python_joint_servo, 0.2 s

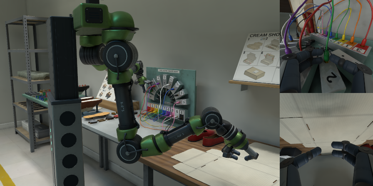R joints 35 0 121 0 -69 -132, 516 -439 125, 55 20 -81, -35 94 0, 23, tips 0 -20 130, 12 20 130, -12 20 130. L joints 47 63 39 12 -97 -117, 626 626 234, 34 -67 -66, -9 68 -73, 14, tips 0 16 128, 12 -15 130, -12 -16 130. Torso joints 597. Base. Camera -254 -1171 564, 40 90 -17, 92 -40 -1
right.servo_j([0.604, -0.007, 2.114, -0.002, -1.206, -2.296])
right.gripper.move(0.023)
right.move_thumb(0.000, -0.020, 0.130)
right.move_index(0.012, 0.020, 0.130)
right.move_middle(-0.012, 0.020, 0.130)
left.servo_j([0.817, 1.095, 0.687, 0.202, -1.696, -2.049])
left.gripper.move(0.014)
left.move_thumb(0.000, 0.016, 0.128)
left.move_index(0.012, -0.015, 0.130)
left.move_middle(-0.012, -0.016, 0.130)
torso.move(0.597)
base.move(0.000, 0.000, 0.000)

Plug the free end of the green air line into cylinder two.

right.servo_j([0.604, -0.007, 2.115, -0.001, -1.206, -2.297])
right.move_index(0.012, 0.020, 0.131)
right.move_middle(-0.012, 0.019, 0.130)
left.servo_j([0.827, 1.114, 0.668, 0.203, -1.698, -2.059])
left.gripper.move(0.026)
left.move_thumb(0.000, 0.022, 0.130)
left.move_index(0.012, -0.021, 0.130)
left.move_middle(-0.012, -0.020, 0.130)
